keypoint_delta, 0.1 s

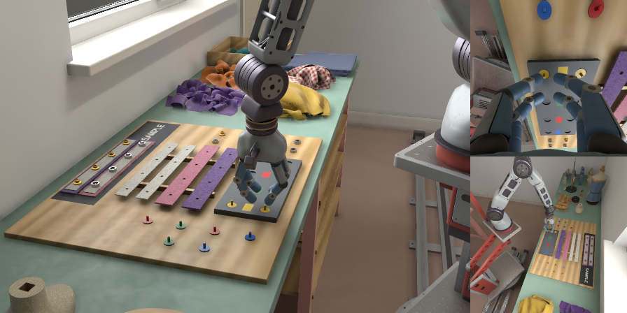R 58 522 997, 4 99 16, -96 0 28, 16, tips 18 -16 147, 18 16 147, -18 15 147, -18 -15 147. Base. Camera 581, 0 41 91, 100 0 0

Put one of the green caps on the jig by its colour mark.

R471498495502501490493501493t500500500i500500500m500500500r500500500 B500500500
